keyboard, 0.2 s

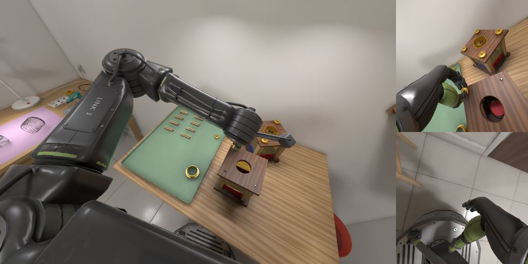R 268 979 -258, -37 77 52, 52 64 -57, 96, tips 15 -12 123, 21 106 124, 4 106 125, -13 107 122, -28 104 102. L 144 397 290, 0 100 0, -34 0 -94, 9, tips 13 -35 123, 23 -58 124, 6 -60 124, -10 -42 56, -22 -41 51. Base. Head 19 48. Camera 1424, 0 74 67, 100 0 0

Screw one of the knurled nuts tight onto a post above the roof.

L> w1 x9
